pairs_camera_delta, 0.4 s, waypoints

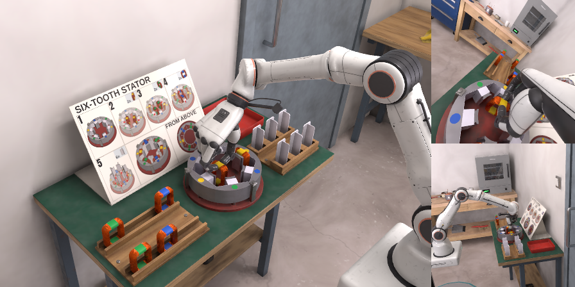R 5 72 1369, -8 83 55, -71 34 -62, 5, tips 25 47 154, 25 83 156, 9 64 89, -14 61 80, -31 59 72. Base. Camera 961, 4 -79 -61

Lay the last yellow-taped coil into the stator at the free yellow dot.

position x=-5 y=+7 z=-1 rotation rx=-2.7 ry=-1.7 rz=+2.0 grip=-5 thumb thumb_x=+2 thumb_y=+14 thumb_z=-6 index index_x=+3 index_y=-13 index_z=-7 middle middle_x=+0 middle_y=-1 middle_z=+1 ring ring_x=+0 ring_y=+0 ring_z=+0 little little_x=+1 little_y=+0 little_z=+1
